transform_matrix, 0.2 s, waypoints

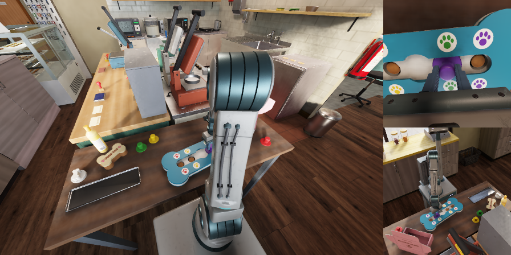R 372 -159 56, 0 0 -100, 11 -99 0, 29. Base. Camera -1 118 638, 66 -28 -69, -39 -92 0
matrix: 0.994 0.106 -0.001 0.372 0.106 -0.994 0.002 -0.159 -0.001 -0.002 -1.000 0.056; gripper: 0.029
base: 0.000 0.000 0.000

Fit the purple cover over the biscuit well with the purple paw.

matrix: 0.994 0.106 0.000 0.376 0.106 -0.994 0.000 -0.196 0.000 0.000 -1.000 0.056; gripper: 0.001
